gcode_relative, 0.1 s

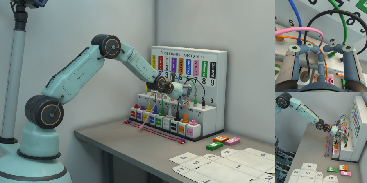R 775 -15 201, 92 0 -39, -4 -99 -10, 13, tips 0 -13 133, 12 7 133, -14 8 133. Base. Camera -595 -1218 610, 63 75 -21, 76 -65 0

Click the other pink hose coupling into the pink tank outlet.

G91 G1 X-6.8 Y-1.4 Z-0.1 A-0.6 B-1.4 C0.0 S9.9
M100 (thumb) 0.0 -1.7 -0.9
M100 (index) 1.2 2.0 0.0
M100 (middle) -0.1 1.0 -0.8
